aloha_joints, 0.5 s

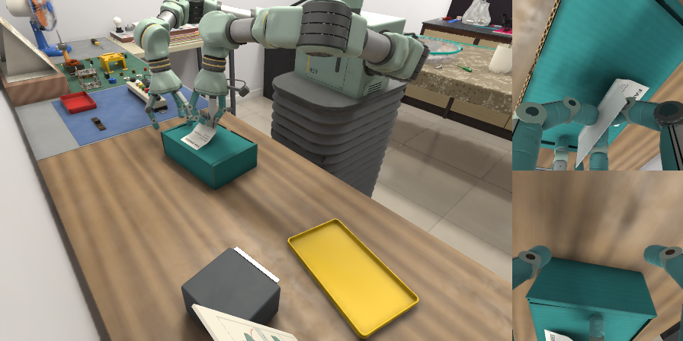R joints 107 38 -111 87 -91 87 29, 547 -193 76, -3 22 -98, -98 19 7, 104, tips 0 -60 146, 52 30 147, -53 29 147. L joints 110 4 -104 90 -112 94 123, 518 -46 113, 24 3 -97, 37 92 12, 1, tips 0 10 131, 7 -3 133, -7 -2 132. Torso joints 245. Base. Camera 874 622 512, -50 -63 -60, -79 62 1
[1.921, 0.076, -1.811, 1.571, -1.958, 1.636, 2.154, 0.00, 0.000, 0.010, 0.131, 0.007, -0.003, 0.133, -0.007, -0.002, 0.132, 1.861, 0.662, -1.932, 1.517, -1.593, 1.515, 0.512, 0.73, 0.000, -0.060, 0.146, 0.052, 0.030, 0.147, -0.053, 0.029, 0.147, 0.245, 0.000, 0.000, 0.000]

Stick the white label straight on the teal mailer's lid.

[1.876, 0.072, -1.804, 1.498, -1.892, 1.651, 2.070, 0.00, 0.000, 0.007, 0.129, -0.001, 0.000, 0.127, 0.000, -0.001, 0.127, 1.861, 0.658, -1.938, 1.520, -1.601, 1.513, 0.521, 0.72, 0.000, -0.060, 0.146, 0.052, 0.030, 0.147, -0.050, 0.029, 0.148, 0.245, 0.000, 0.000, 0.000]
